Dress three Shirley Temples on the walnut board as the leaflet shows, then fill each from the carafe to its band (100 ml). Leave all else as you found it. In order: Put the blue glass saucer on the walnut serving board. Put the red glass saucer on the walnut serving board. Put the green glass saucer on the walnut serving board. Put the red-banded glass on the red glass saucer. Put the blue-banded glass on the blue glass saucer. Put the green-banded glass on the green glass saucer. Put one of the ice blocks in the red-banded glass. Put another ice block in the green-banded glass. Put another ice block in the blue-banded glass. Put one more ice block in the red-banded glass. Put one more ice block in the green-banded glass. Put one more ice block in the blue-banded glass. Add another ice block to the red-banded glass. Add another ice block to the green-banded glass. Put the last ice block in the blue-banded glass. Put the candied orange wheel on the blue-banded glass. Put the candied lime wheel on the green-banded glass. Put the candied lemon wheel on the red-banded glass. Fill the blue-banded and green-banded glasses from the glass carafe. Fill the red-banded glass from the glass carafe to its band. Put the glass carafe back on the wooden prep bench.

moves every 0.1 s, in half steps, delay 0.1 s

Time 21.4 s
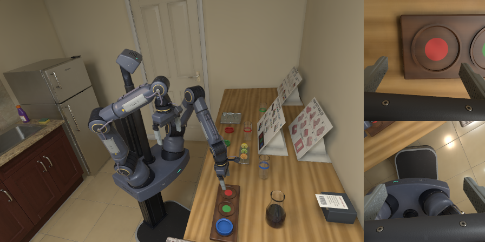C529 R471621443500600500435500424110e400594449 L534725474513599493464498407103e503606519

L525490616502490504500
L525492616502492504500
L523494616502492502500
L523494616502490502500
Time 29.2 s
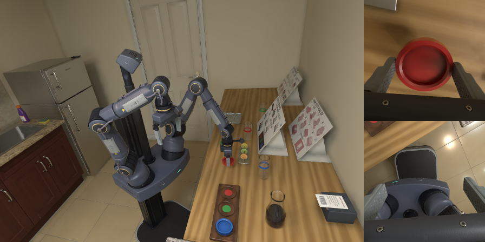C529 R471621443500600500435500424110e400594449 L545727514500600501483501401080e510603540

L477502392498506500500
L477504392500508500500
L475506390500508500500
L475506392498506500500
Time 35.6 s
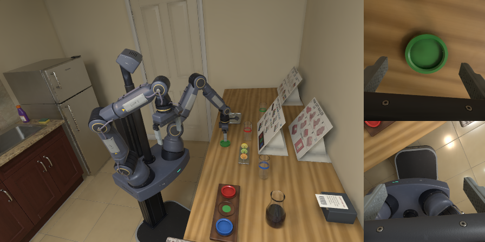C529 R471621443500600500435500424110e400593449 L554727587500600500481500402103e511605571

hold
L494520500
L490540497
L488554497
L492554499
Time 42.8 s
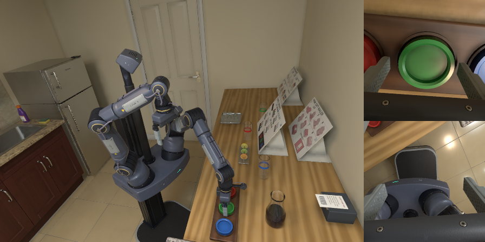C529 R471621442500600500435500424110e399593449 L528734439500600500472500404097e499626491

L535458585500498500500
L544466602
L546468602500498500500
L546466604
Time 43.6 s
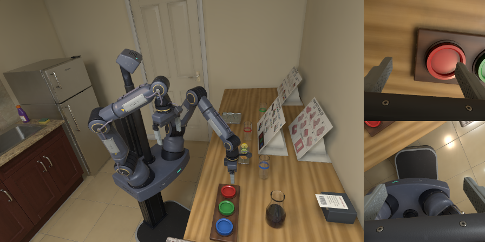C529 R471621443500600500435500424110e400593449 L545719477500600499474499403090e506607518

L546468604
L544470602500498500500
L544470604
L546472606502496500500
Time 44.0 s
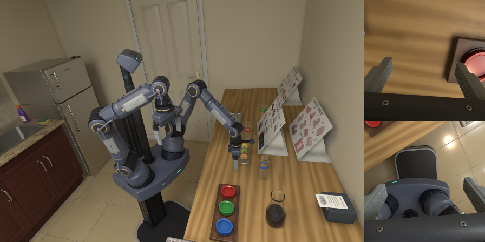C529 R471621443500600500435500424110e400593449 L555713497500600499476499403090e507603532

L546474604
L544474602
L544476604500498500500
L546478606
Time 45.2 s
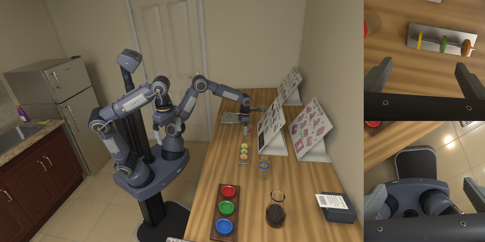C529 R471621443500600500435500424110e400593449 L584700562500600500479500402090e514605557

L544486604500498500500
L546486606502496498500
L544488604
L537492589
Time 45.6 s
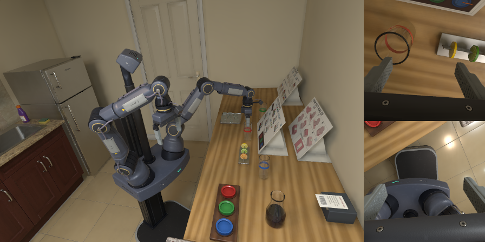C529 R471621443500600500435500424110e400593449 L594697583500600500481500402090e522611562

L529496569
L515496539
hold
L498496500
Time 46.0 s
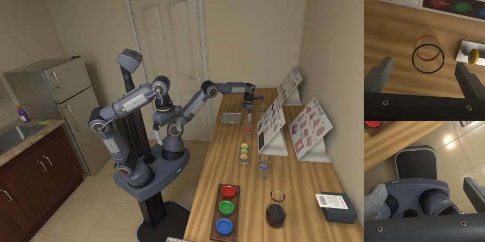C529 R471621443500600500435500424110e400593449 L600697595500600500481500402090e528619567

hold
L496502500
L490524495
L483548489
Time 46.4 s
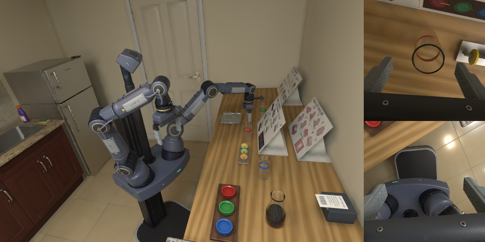C529 R471621443500600500435500424110e400593449 L599697595500600500481500402090e528619567

L485564489
L490566495e517518493
L496558500e521522494
L498546500
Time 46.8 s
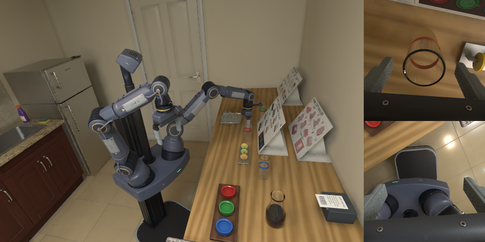C529 R471621443500600500435500424110e400594449 L597711593500600500481500402090e530621566

L498524500
L496508500
hold
L498496500500500500463
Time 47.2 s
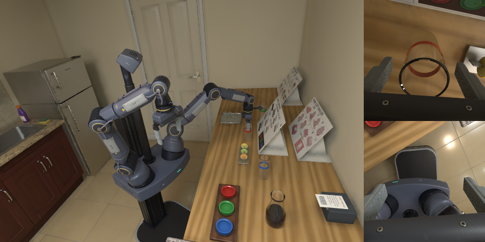C529 R471621443500600500435500424110e400593449 L597715593500600500481500402090e532623566

hold
L498498500
hold
hold
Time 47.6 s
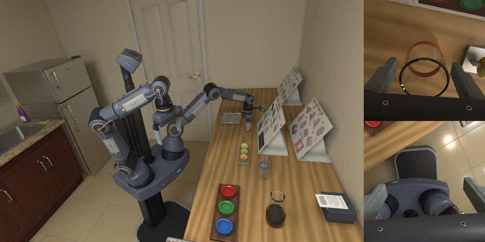C529 R471621443500600500435500424110e400593449 L598715593500600500481500402070e532623566

hold
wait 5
L496498500
L494496498
hold
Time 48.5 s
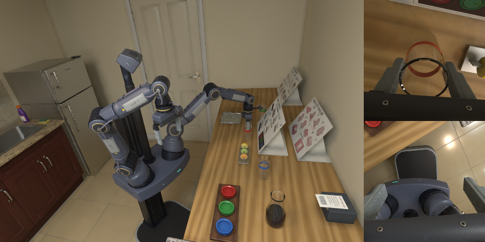C529 R471621443500600500435500424110e400593449 L597715593500600500481500402059e532623566

hold
hold
L495470494
L489444483
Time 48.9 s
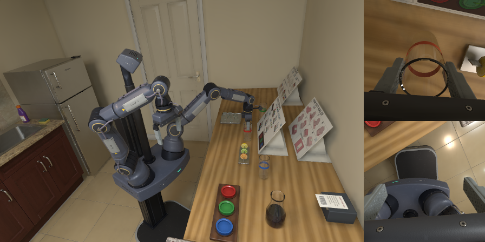C529 R471621443500600500435500424110e400593449 L597715593500600500481500402059e531623566

L477428456
L463432431500502500500
L457434416
L455438412
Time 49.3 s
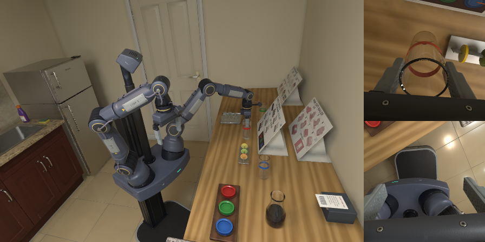C529 R471621443500600500435500424110e399593449 L592702583500600500481500402059e524614563

L455450412498502500500
L453460406
L450476402
L448488397500502500500
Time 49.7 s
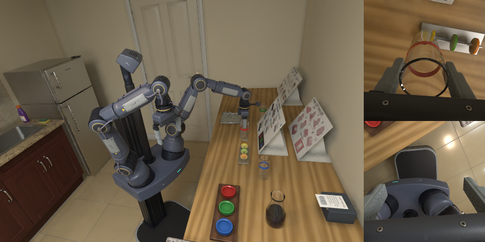C529 R471621443500600500435500424110e400593449 L583693564501600500480500402059e512604559

L448494397
L450496398498504502500
L450498398
L448498397
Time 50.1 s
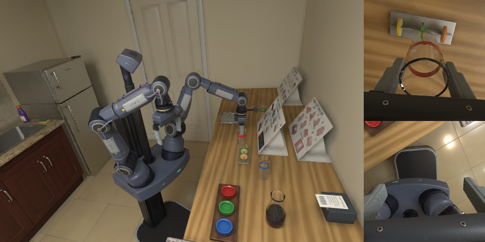C529 R471621443500600500435500424110e400593449 L573692543500600500478500403059e504599558

L448500397500502500500
L448504397
L450508400500502500500
L450508402500502500500
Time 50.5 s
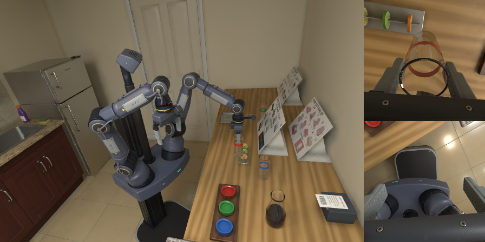C529 R471621443500600500435500424110e400593449 L563694523500600500477500403059e501597554

L450508400
L450510400498502500500
L450510400498504500500
L450510400
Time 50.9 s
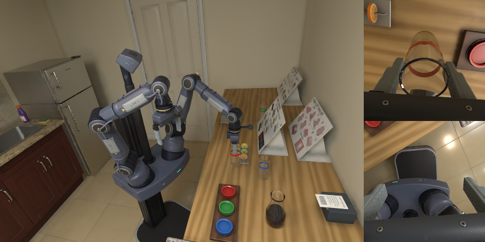C529 R471621443500600500435500424110e400593449 L553696502500600500476500403059e501597547

L450508400
L450508400500502500500
L450510402
L452510404
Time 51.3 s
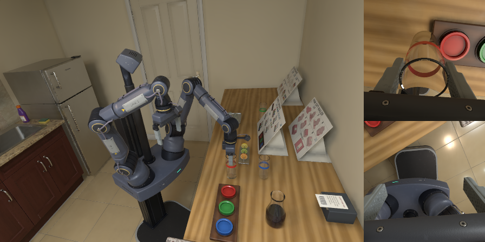C529 R471621443500600500435500424110e400593449 L543699481500600500474501404059e501599535

L457508414498502500500e489514437
L467504435
L481502464
hold
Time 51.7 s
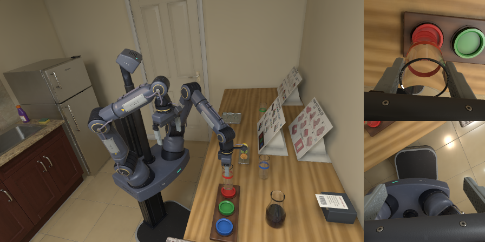C529 R471621443500600500435500424110e399593449 L535701465500600500473500404059e499602523

hold
hold
hold
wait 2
L500498504
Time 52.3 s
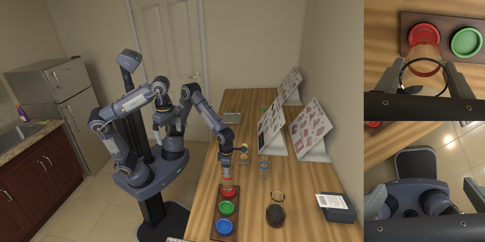C529 R471621443500600500435500424110e399593449 L535701464500600500473500404059e499602522

hold
hold
hold
L500510500
L500524498
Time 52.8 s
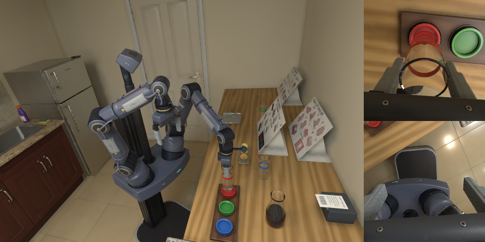C529 R471621443500600500435500424110e399593449 L535701465500600500473500404059e499602522

L500528500
L498524502
L498520502
L498520502500500500521
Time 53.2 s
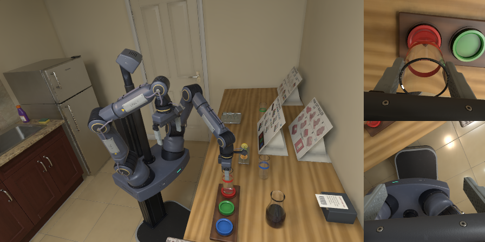C529 R471621443500600500435500424110e399593449 L535706464500600500473500404059e500604520

L500512500
hold
hold
hold
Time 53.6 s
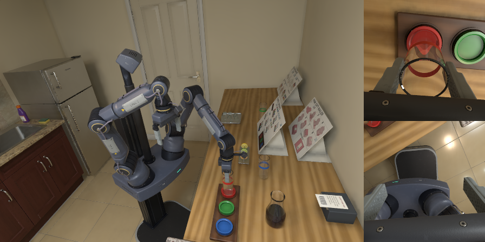C529 R471621443500600500435500424110e399593449 L535710464500600500473500404064e501605518

hold
hold
hold
R502526494499500490500 L498466502
R505556484499500482500 L502434504500500500510
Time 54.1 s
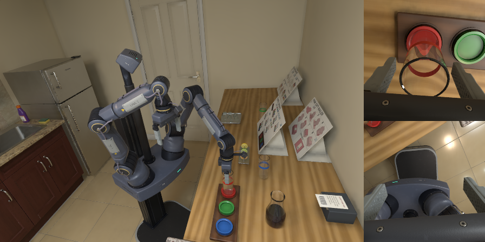C529 R471621443500600500435500424110e399593449 L535709464500600500473500404080e501605518

R504576470500500476500 L525416516498502498500
R504576456502500476500 L552426530498506496500
R496548431505500492500 L581448545498508494500
R484518406505500508500 L598468552499508492500
